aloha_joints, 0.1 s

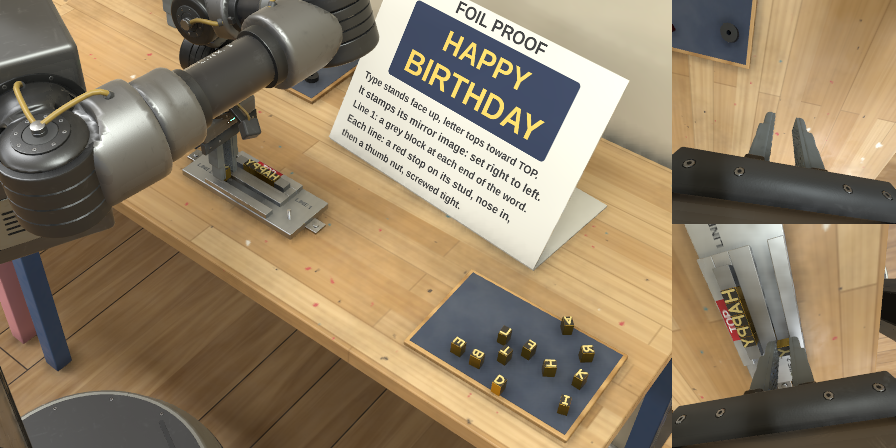R joints 94 -12 -110 108 -69 -2 95, 352 51 40, 0 0 -100, -91 -41 0, 15. L joints 114 55 -122 129 -73 3 -86, 403 361 119, 0 0 -100, -91 -41 0, 23. Torso joints 768. Base. Camera -10 -1035 1055, 32 63 -71, 89 -45 1
[1.982, 0.968, -2.123, 2.254, -1.267, 0.052, -1.494, 0.21, 1.646, -0.211, -1.916, 1.879, -1.203, -0.038, 1.650, 0.14, 0.768, 0.000, 0.000, 0.000]

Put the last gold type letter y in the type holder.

[1.982, 0.968, -2.123, 2.253, -1.267, 0.052, -1.495, 0.21, 1.638, -0.217, -1.922, 1.869, -1.200, -0.044, 1.647, 0.00, 0.768, 0.000, 0.000, 0.000]
